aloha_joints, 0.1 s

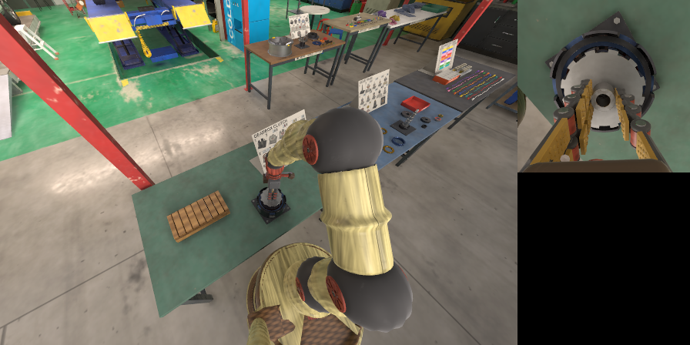R joints 2 -4 47 105 0 33 -79, 453 -13 132, -2 0 -100, 97 -22 -2, 28. Torso joints 307. Base. Camera 48 172 929, 57 -16 -81, -27 -96 0
[0.032, -0.074, 0.814, 1.833, 0.002, 0.579, -1.379, 0.21, 0.307, 0.000, 0.000, 0.000]

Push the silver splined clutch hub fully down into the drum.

[0.032, -0.054, 0.828, 1.826, 0.002, 0.552, -1.379, 0.01, 0.307, 0.000, 0.000, 0.000]
